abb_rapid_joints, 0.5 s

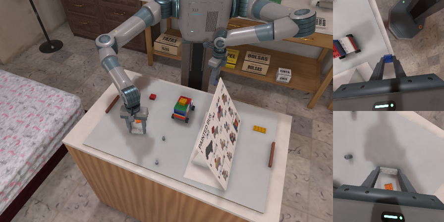R joints 81 44 -91 77 -95 81 39, 697 -361 887, 0 0 -100, -9 -100 0, 62. L joints 107 22 -109 130 -86 71 -19, 420 53 990, 0 0 -100, -83 56 0, 30. Torso joints 735. Base. Camera 1431 -167 1876, -66 -4 -75, -3 100 -2
T_ROB_R: MoveAbsJ [81.3,44.2,-91.1,76.9,-94.6,81.4,38.5], vmax, fine, tool0;
T_ROB_R: g_MoveTo 62.4;
T_ROB_L: MoveAbsJ [106.6,21.9,-108.5,130.1,-86.0,70.9,-19.1], vmax, fine, tool0;
T_ROB_L: g_MoveTo 30.4;
Set_torso [735.5];
Set_base [0.0,0.0,0.0];

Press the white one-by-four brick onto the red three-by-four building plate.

T_ROB_R: MoveAbsJ [84.2,44.8,-91.4,80.6,-93.5,83.7,41.7], vmax, fine, tool0;
T_ROB_R: g_MoveTo 52.5;
T_ROB_L: MoveAbsJ [106.4,21.9,-108.7,130.2,-86.4,70.8,-18.9], vmax, fine, tool0;
T_ROB_L: g_MoveTo 20.6;
Set_torso [737.7];
Set_base [0.0,0.1,0.0];
